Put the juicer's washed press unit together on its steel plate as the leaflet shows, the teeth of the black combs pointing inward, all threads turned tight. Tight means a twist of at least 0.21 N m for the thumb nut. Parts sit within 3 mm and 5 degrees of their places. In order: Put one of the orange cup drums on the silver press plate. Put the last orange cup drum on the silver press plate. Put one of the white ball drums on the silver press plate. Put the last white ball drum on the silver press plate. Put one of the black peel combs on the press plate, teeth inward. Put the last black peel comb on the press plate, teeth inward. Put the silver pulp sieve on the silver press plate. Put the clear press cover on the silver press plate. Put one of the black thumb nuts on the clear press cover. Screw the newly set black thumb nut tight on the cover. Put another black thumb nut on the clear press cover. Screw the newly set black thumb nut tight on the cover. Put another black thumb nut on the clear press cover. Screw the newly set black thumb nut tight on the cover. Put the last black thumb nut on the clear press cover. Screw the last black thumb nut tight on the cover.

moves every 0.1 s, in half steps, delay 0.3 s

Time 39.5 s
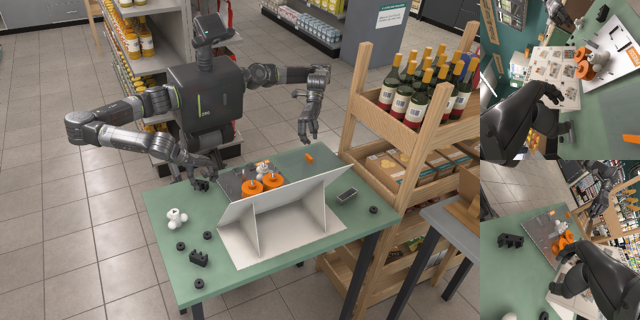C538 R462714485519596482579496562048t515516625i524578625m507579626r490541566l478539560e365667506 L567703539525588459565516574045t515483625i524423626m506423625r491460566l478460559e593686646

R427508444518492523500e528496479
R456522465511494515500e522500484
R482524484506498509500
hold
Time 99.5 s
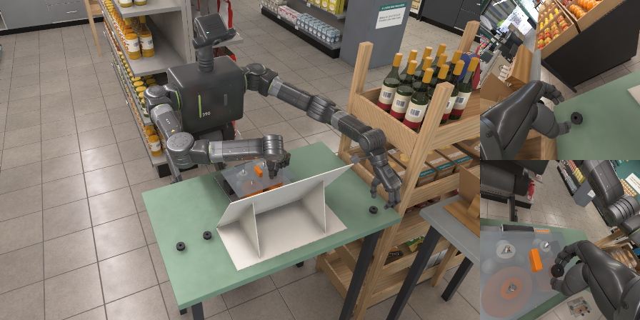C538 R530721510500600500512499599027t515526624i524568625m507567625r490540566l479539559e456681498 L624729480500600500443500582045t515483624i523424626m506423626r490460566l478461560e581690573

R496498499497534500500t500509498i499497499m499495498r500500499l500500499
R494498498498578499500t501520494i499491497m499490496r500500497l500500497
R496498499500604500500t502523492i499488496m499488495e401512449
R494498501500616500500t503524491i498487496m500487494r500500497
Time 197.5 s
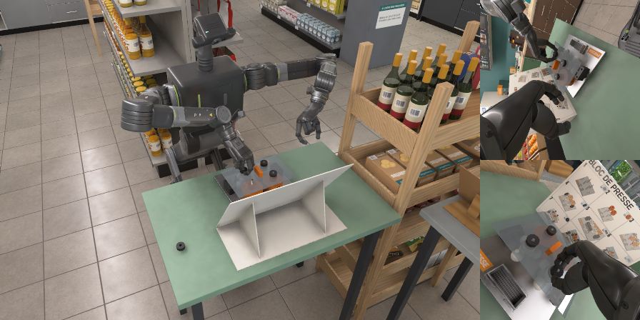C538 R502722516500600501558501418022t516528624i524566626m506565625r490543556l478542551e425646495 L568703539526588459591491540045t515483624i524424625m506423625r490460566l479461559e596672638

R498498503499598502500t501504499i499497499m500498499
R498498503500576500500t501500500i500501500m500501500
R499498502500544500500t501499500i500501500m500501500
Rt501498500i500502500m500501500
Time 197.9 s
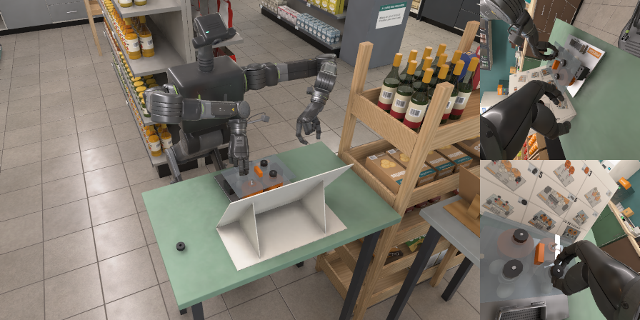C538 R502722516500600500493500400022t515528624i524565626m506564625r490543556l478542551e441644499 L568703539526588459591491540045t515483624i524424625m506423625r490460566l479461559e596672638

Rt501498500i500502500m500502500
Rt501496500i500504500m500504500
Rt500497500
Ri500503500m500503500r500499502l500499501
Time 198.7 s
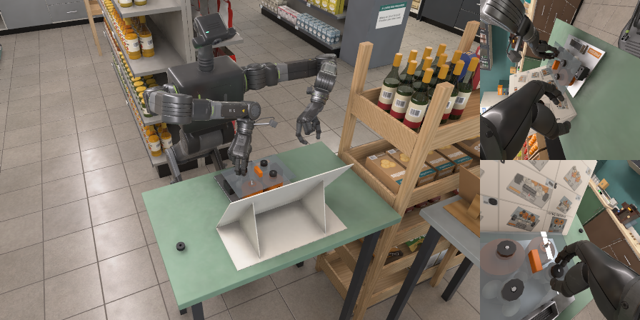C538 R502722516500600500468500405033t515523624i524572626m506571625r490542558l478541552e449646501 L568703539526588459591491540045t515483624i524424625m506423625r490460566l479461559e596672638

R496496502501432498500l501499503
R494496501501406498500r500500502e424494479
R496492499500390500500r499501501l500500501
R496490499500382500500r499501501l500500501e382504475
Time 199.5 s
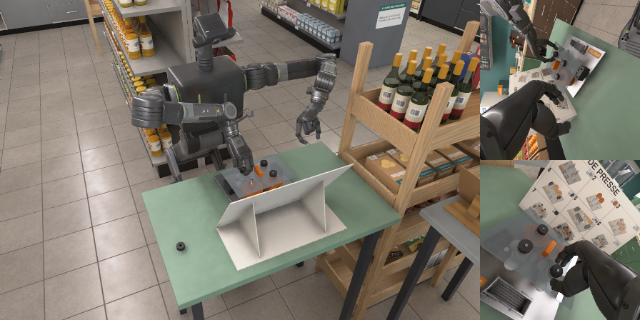C538 R502720516499600500570501428033t515523624i523572626m506571625r490540565l479539559e421646494 L567703539526588459591491540045t515483624i524424625m506423625r490460566l479461559e596672638

R500496497501424498500e460502503
R500498497501430498500
R500496497500430497500
R500498497500430497500e487566481
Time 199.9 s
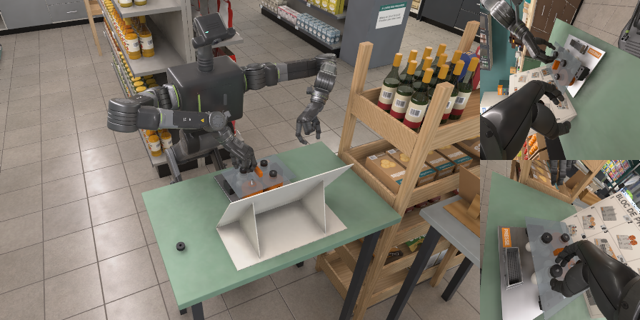C538 R501720517499600500599501484033t515523624i523572626m506571625r490540566l479539559e407647494 L568703539526588459591491540045t515483624i524424625m506423625r490460566l479461559e596672638

R498498499500430497500e496596475
R496500499500424500500e513610475
R497500500499408502500e535604479
R497502500499394502500
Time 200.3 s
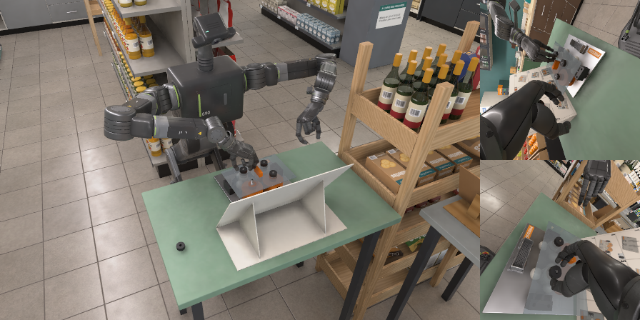C538 R502719516500600500595500532033t515523624i523572626m506570625r490540566l479539559e404658491 L568703539526588459591491540045t515483624i524424625m506423625r490460566l479461559e596672638

R500504500500386500500e585544493
R500506500500382500500
R500508503500380500500e610516506
R499508502500382500500t500503500i500495499m500496500e609498513
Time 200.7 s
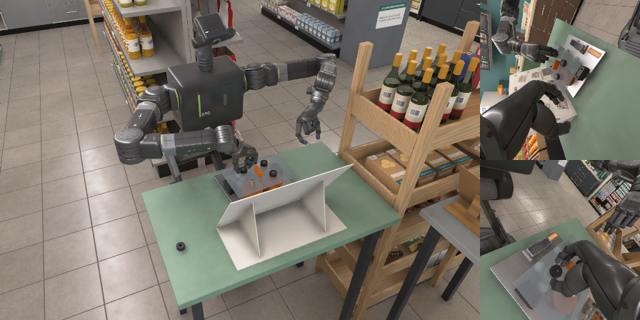C538 R501720516500600500561501579033t515523624i523572626m506571625r490540566l479539559e411673488 L568703539526588459591491540045t515483624i524424625m506423625r490460566l479461559e596672638

R499504502500380500500t500504501i500494500m500495500e609486521
R499500502497386500500t500504500i500494500m500495500e595478526
R497498500497404500500t500504500i500496500m500496500e574470525
R498498499497438500500t500506499i500497499m500497499
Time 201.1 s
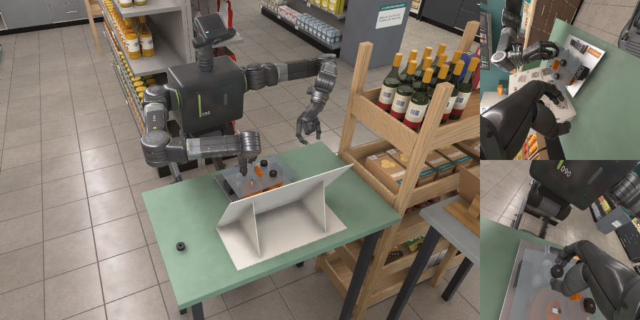C538 R502722516500600501484499599030t515524624i523569625m506569625r490540566l479539559e431676489 L568703539526588459591491540045t515483624i524424625m506423625r490460566l479461559e596672638

R497498498497492500500t501516495i499491497m500493497r500501498l500501498
R497498498497544500500t502523492i498487496m500490495r500500497l501500497
R494498498500584500500t501520493i498488496m500491496l501501497
R496498499500606500500t503519494i498487496m500490496r500500497l501501497e415506477
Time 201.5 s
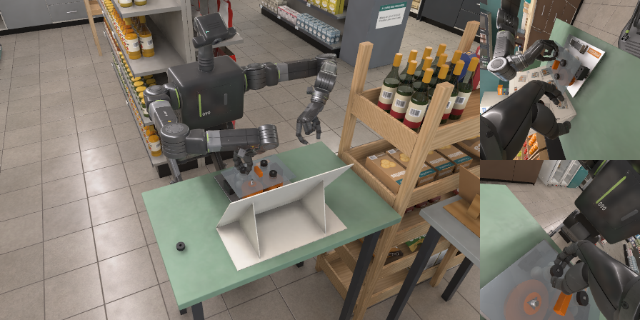C538 R502722516500600500435500576022t516528624i524566626m506565625r490540565l478539559e446672493 L568703539526588459591492540045t515483624i524424625m506423625r490460566l479461559e596672638

R496498499500614500500i498488497r500500497
R496498499498616499500t505518495l500500498e395492485
R496498499498618499500t506517495i499490497m499491497r500500497l500500498
R497498500500616500500t507516496l500500498e400476498
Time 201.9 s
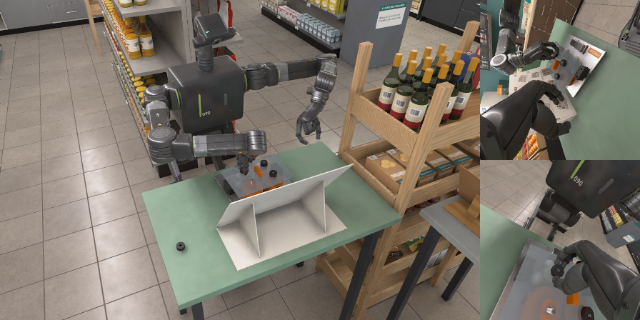C538 R502722516499600500495500600021t512529624i524565625m506565625r490540561l479540555e431673489 L568703539526588459591491540045t515483624i524424625m506423625r490460566l479461559e596672638

R497498500501614498500t509514497i499492498m499492498r500501497l500501498
R497498500500606497500t511513497i498493498l500501498e427448511
R496496502500594497500t512511497i498494498m500493497
R496496502500582497500t512509498m500495498r500501499l500501499
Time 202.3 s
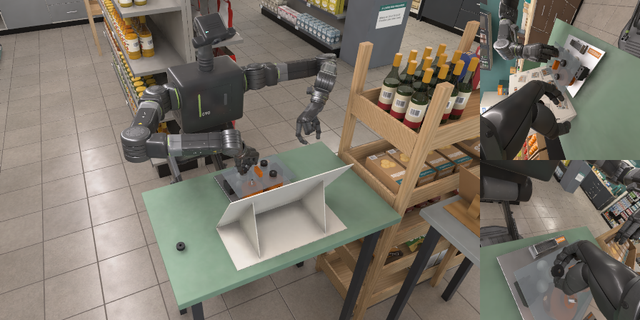C538 R502722516499600500560501580020t509530623i525564625m506565625r490540559l479540553e416671488 L568703539526588459591491540045t515483624i524424625m506423625r490460566l479461559e596672638

R497498500501576498500t513507499i498496499
R497498498501576498500t515507499r499501499e500436517
R500500493500578500500t508510498m497492497r499501499
R500502490500576503500t502506498
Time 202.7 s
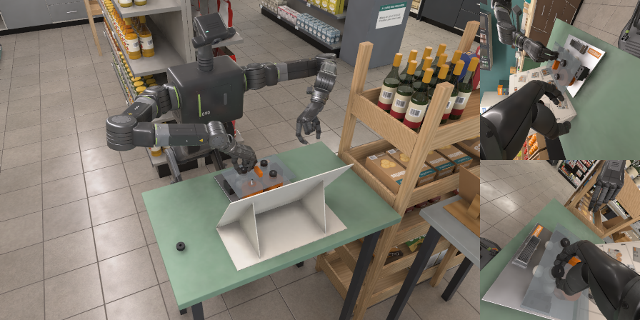C538 R501722517500600500597500526021t513529624i524562624m509567626r490542557l478542551e404659491 L567703539526587459591491540045t515483624i524424625m506423625r490460566l479461559e596672638

R500502490500580503500t500504499i500499500r500501499
R498500489499588502500t500505499m499487495e552480501
R497500488497598500500t500507499i499500500m499486495e575478503
R496500492497606500500t499508498i499497499m499488495e600476509
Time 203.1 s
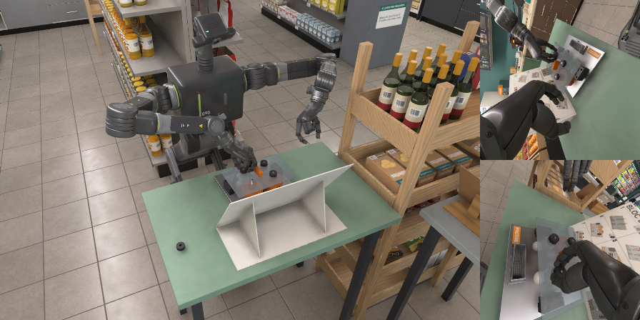C538 R502722518500600501597501475017t519532623i524560624m507569626r490542556l478542551e408651493 L568703539526588459591492540045t515483624i524424625m506423625r490460566l479461559e596672638

R495500494499614502500t498507498m499490496e615478515
R492498494499618502500t499506498i499499500m499491497e621482525
R490498493498616503500i499501500e614492527
R492500497499596502500t502507498m499490496e591500525
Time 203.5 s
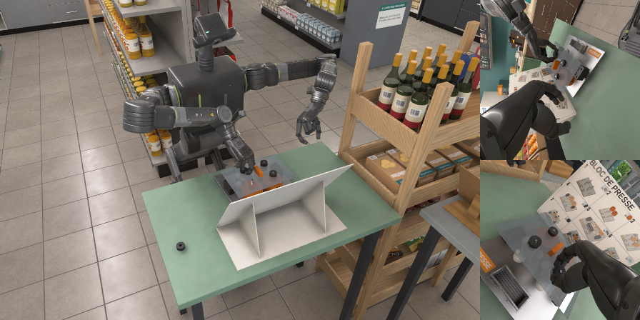C538 R503722517500600501566501425018t518531624i524561625m506568626r490543556l478542551e420648493 L568703539526588459591492540045t515483624i524424625m506423625r490460566l479461559e596672638

R493498500499572502500t504509498i499497499
R494498501499540502500t506512497i498494498m500493497
Rt506514496i498493498m500494498
Rt506516496m500493498
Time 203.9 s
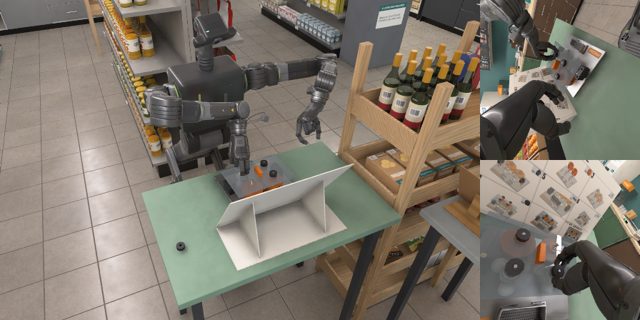C538 R502722516501600501495501400022t514527624i524565625m506564624r490543556l478542551e442646498 L567703539526588459591491540045t515483624i524424625m506423625r490460566l479461559e596672638

hold
hold
Rt503507498i499496499m500496498
Rt500499500i500499500m500500499
Ri500501500m500501500
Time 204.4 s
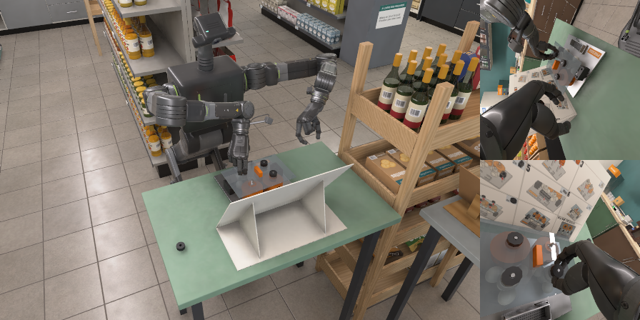C538 R502722516500600500489500401022t514528624i524565625m506565625r490543556l478542551e444646499 L568703539526588459591491540045t515483624i524424625m506423625r490460566l479461559e596672638

Rt501498500i500502500m500502500
Rt501498500i500503500m500502500
Rt501497500i500503500m500503500
Rt500497500i500503500m500503500
Rr500499502l500499501
Rt501499500i500502500m500502500r500498506l501498505
Rm500501501r500499505l500498504
R499498502500488500500r500499503l501498504
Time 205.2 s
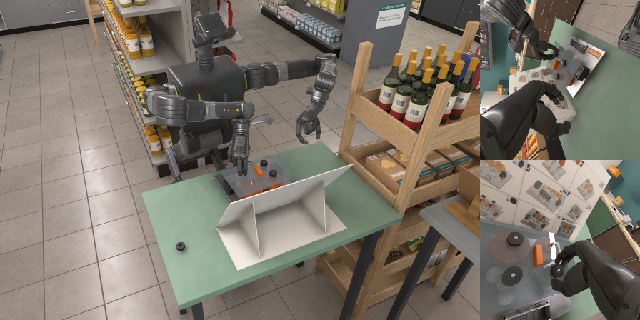C538 R502722516500600500489500401032t514523624i524570625m506570625r490542556l478542551e445646499 L568703539526588459591491540045t515483624i524424625m506423625r490460566l479461559e596672638

R497498500500470500500r500500502l500499504
R497498500500446500500r500500502l501500504
R496500499501426498500i500499500m500499500r500499505e434498481
R496498499500424497500t500506500i500495500m500494500
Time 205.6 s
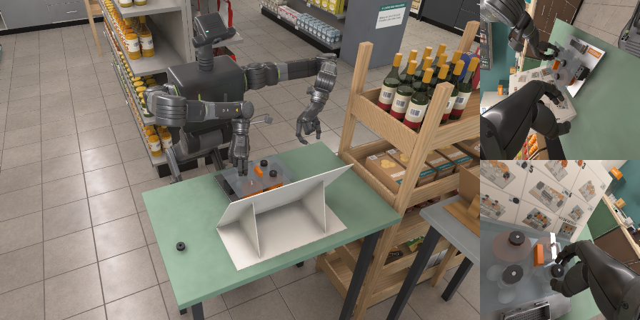C538 R502722517500600500494500400033t515523624i524571625m506571625r490541561l478539556e444646499 L568703539526588459591491540045t515483624i524424625m506423625r490460566l479461559e596672638

R494498501498436499500t500509500l500500501
R499496502498458499500t500504500i500495500m500494500
R499498502i500499499m500500499
R499498502500500500500t501509497i499494498m500494497r500501498l500500499
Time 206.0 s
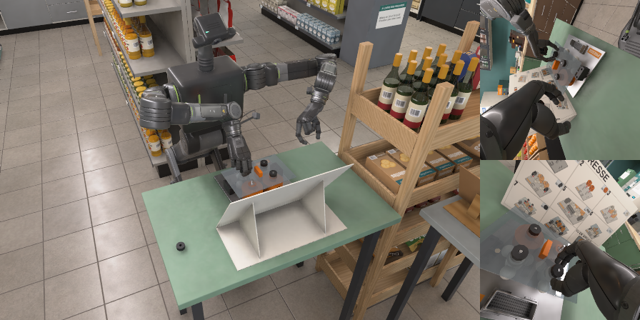C538 R502722516500600500545500411025t515527624i524568626m506567626r490540566l479539559e430647495 L567703539526588459591491540045t515483624i524424625m506423625r490460566l479461559e596672638

R499500502500512500500t502521493i498490497m500489495r500500497l501500497
R499498502500528500500t502527490i498486496m499485494r500500497
R497498500501544498500t501517495i499492498m499490496r500500497l501501497e545492513
R497498500500558500500t503518495i499491498m499489496r500500497l501500497
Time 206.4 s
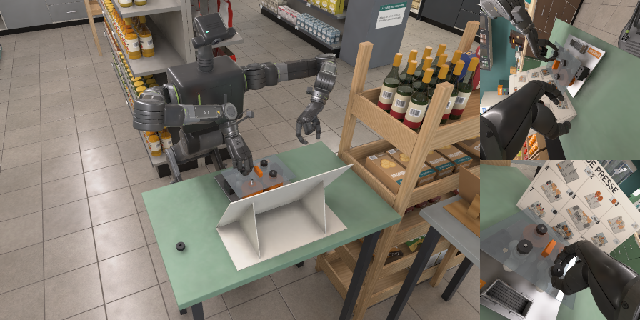C538 R502722516500600500549500413022t515529624i524565625m506566625r490540565l479539559e429647494 L568703539526588459591491540045t515483624i524424625m506423625r490460566l479461559e596672638

R497498500500568500500t505521493i498491497m500487495r500500497l500500498
R497498500500564500500t507524492i498490497m500486495r500500497l500500498
R494498501500552500500t510524491i497489496m500485494r500501497l500500498
R493498500500534500500t513524491l500501498
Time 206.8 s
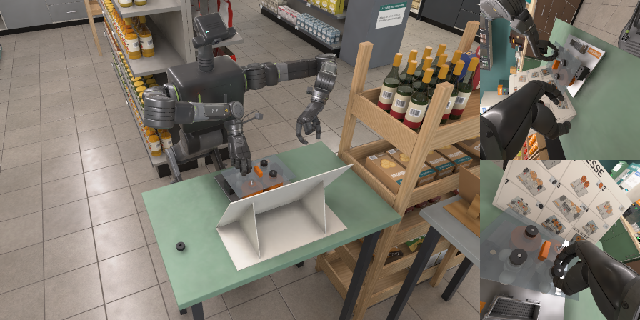C538 R502722517500600500514500401020t509530623i525564625m506566625r490540561l479539555e439646497 L568703539526588459591492540045t515483624i524424625m506423625r490460566l479461559e596672638

Rt514524491r500501498l500501498e514496508
R496496502
Rt516524491r500501498l500501499
hold
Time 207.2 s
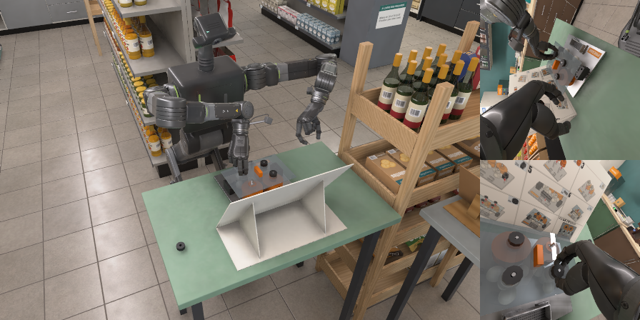C538 R502722516500600500489500401018t507531623i525564625m506565625r490541558l479540553e444647499 L568703539526588459591491540045t515483624i524424625m506423625r490460566l479461559e596672638

Rt512517495i498492498m499490496
Rt503505499i499498499m500497499r500500501
Rt499500500i500501500m500501500r500499501l500499500
Rt499499500i500501500m500501500
Rt500498500i500501500m500502500
Rt501498500i500502500m500502500
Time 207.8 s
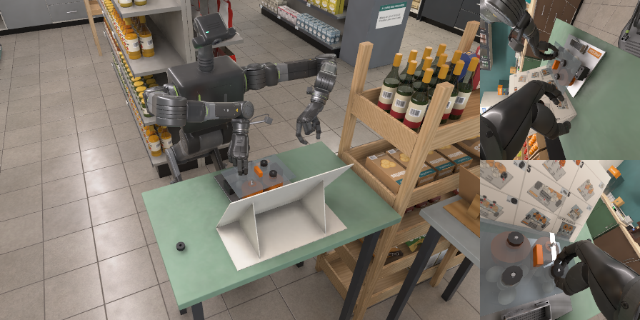C538 R502722516500600500489500401020t507530623i525565625m507566625r491541557l478541552e444647499 L568703539526588459591491540045t515483624i524424625m506423625r490460566l479461559e596672638

Rt502494500i500505500m500504500r500500502l501500502
Rt505494501i499505500r500500504l501499503
Rt505496501i499503500r500499504
Rt505498501r500500505l500499505
R497500500500496500500
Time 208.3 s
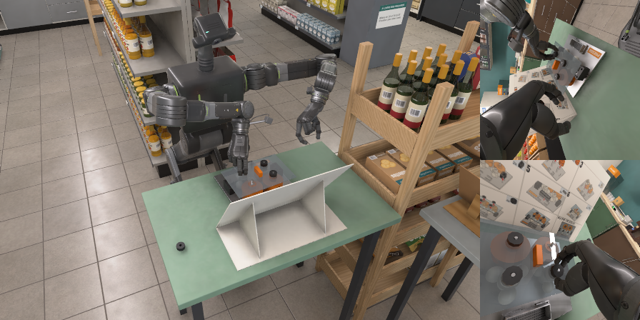C538 R502722517500600500489500401029t508526623i525569625m507570625r491540558l478540553e444647499 L568703539526588459591491540045t515483624i524424625m506423625r490460566l479461559e596672638

R497500500500480500500t502500500r499501503
R497498500500458500500r499500502l500500502
R497498498500434500500t501500500
R496498499500424500500t501503500i500498500m500496500r500500501e431496482
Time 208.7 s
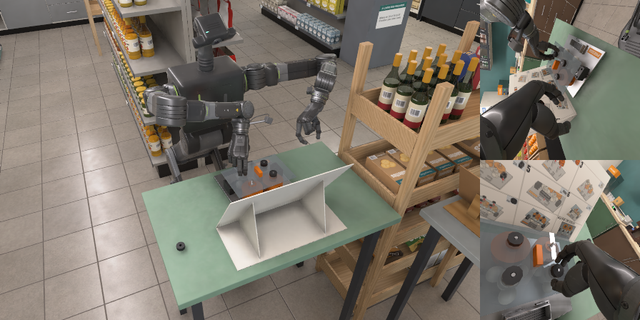C538 R502722517500600500491500400033t514523624i524571625m506571625r491540564l478539558e444647499 L568703539526588459591491540045t515483624i524424625m506423625r490460566l479461559e596672638

R496498499500430500500t501504500i500492500m500495500
R497496500500446500500t500504500i500491500m500495500
R499498502500470500500t500503500i500496500m500495500
R499498502501490498500t500503500i499502500m500499500
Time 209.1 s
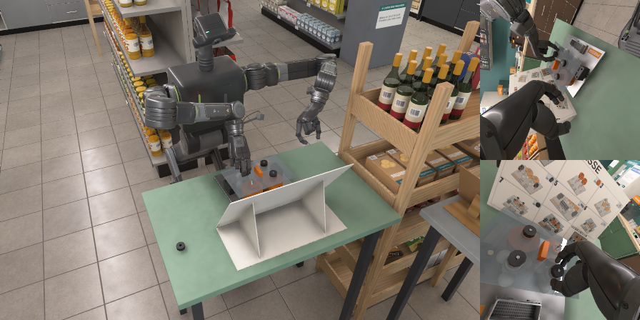C538 R502722516500600500535500406030t515524624i524570625m506569625r490540566l478539559e431646495 L567703539526588459591491540045t515483624i524424625m506423625r490460566l479461559e596672638

R498498503501506498500t500506499i499497499m500497499
R498498503500520500500t501515496i498491498m500492497r500500497l501501498
R499500502500538500500
R499500502500552500500t502515495i499490497m499490495r500500497l501501497e555496513
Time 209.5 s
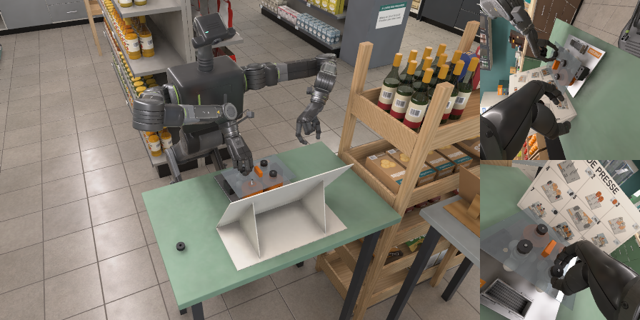C538 R502722516500600500552500414025t515527624i524567625m506566626r490540566l478539559e428647494 L568703539526588459591491540045t515483624i524424625m506423625r490460566l479461559e596672638

R497498500500564500500t504518494i499490497m499488495r500500497
R496498502500566500500t507521493i498490497m499487494l500500498
R494498501500558500500t509523492i497489496m499486494r500500497l500500498
R494498501500544500500t512524492i497488496m499485494l500500498e537498514
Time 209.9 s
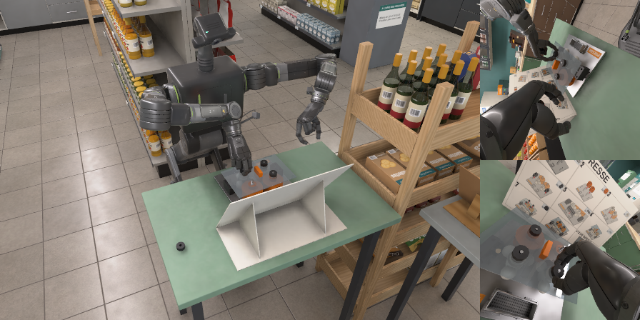C538 R502722516500600500531500405021t512529624i524564625m507567626r490540563l479540557e434647496 L568703539526588459591491540045t515483624i524424625m506423625r490460566l479461559e596672638

R496496502500524500500i497487496r500501497l500501498
Rt514523492m500487495l500501498
hold
R497498500500502500500t515523492r500501498l500501498
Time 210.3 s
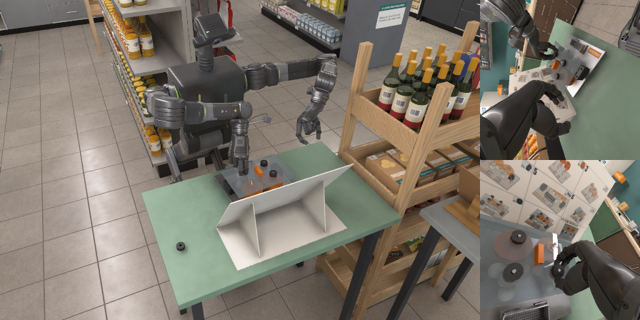C538 R502722516500600500493500400019t508531623i524564625m506565625r490540560l479540554e443647498 L568703539526588459591491540045t515483624i524424625m506423625r490460566l479461559e596672638

hold
Rt513522492i497488496m499488495
Rt508510497i498494498m499494498
Rt500500499i500501500m500500501r500500501l500499501
Rt500499500m500501500
Rt501499500i500502500m500502500
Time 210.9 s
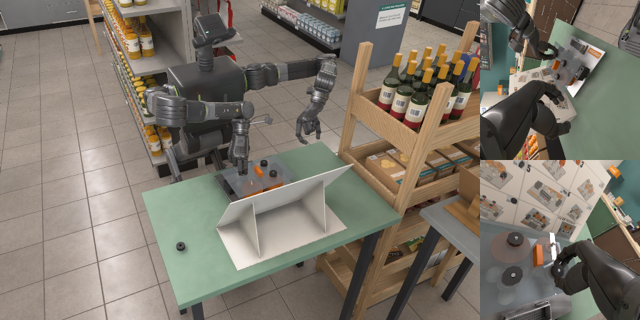C538 R502722516500600500489500401019t508531623i524564625m507565625r490542556l478542551e444647499 L568703539526588459591491540045t515483624i524424625m506423625r490460566l479461559e596672638

Rt501498500i500502500m500502499
Rt501497500i500503500m500503500
Rt504495501i500504500m500504500r500498503l501500502
Rt505496501i499503500m500503500r500497504
Rt505497501r500499506l501498505
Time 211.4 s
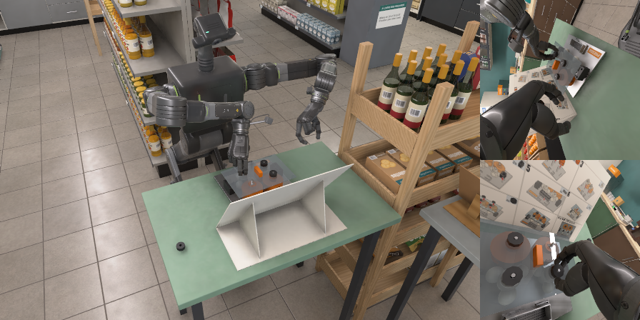C538 R502722516500600500489500401024t508528623i525567625m507568625r490542557l478541552e445647499 L568703539526588459591491540045t515483624i524424625m506423625r490460566l479461559e596672638

Ri499501500
R496484499500498500500t502496500i500504500m500503500r500501503l500500503
R494462495499496502500t501499500i500501500m500501500r500500502l500500502
R478454476493478502500t501495500i500505500m500505500r500500502l500500502
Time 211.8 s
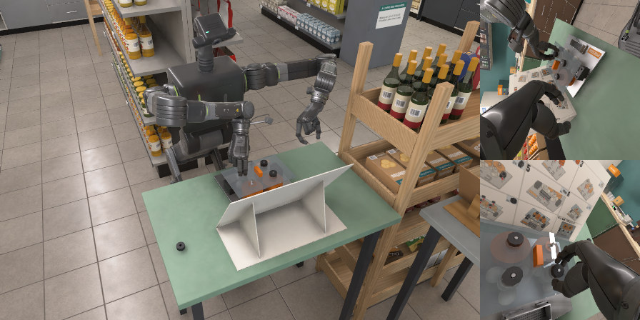C538 R502722516500600500488500401032t513523624i524570625m507571625r490540562l479540556e445647499 L568703539526588459591491540045t515483624i524424625m506423625r490460566l479461559e596672638

R458462446486452505500
R436482418479430505500
R422502403475418504500e322514478
R419514401474414501500e293532494
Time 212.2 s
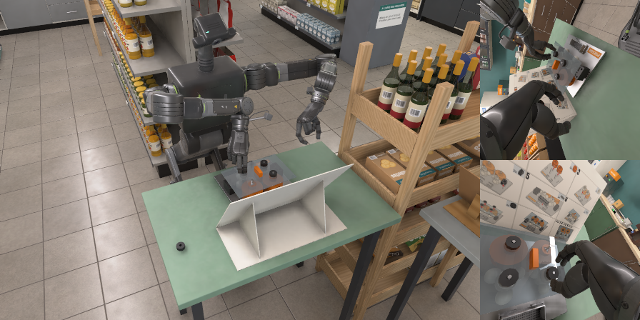C538 R500715513499600497499497400039t515520624i524574625m507574625r490540565l479539559e434643498 L568703539526588459591492540045t515483624i524424625m506423625r490460566l479461559e596672638

R421516405480416497500e280556519
R428516415485424497500e296566541
R438514425491432498500e339554553
R447512434496442499500e389532553
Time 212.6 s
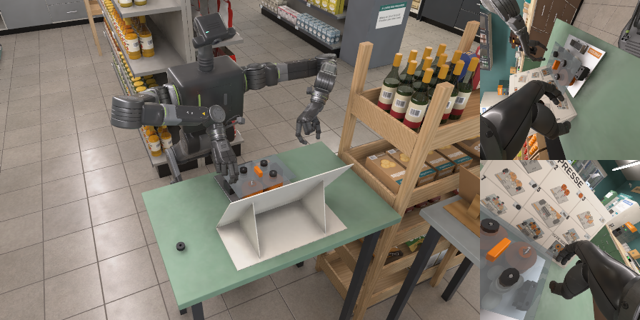C538 R487716495502598483546484413043t515518624i524576625m507576625r490540566l478539559e406646495 L567703539526588459591491540045t515483624i524424625m506423625r490460566l479461559e596672638

R453510438500448500500e430506545
R462506447503456500500e462488532
R470504456503464500500e484484518
R474502461500470503500e492498507
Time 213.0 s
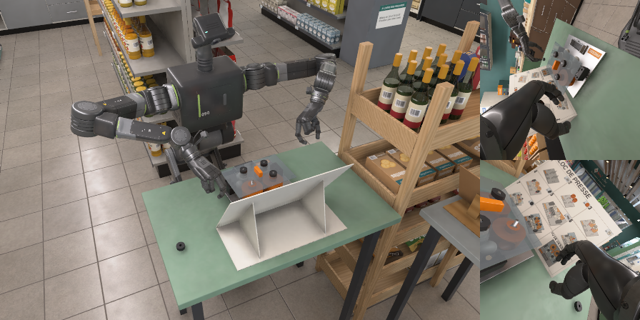C538 R474719478513597480583479449044t515518624i524576625m507576625r490540566l478539559e370656506 L567703539526587459591491540045t515483624i524424625m506423625r490460566l479461559e596672638

R474504464502472504500
R474502464502472504500
R473506465502470504500
R466508452504460508500e508556479
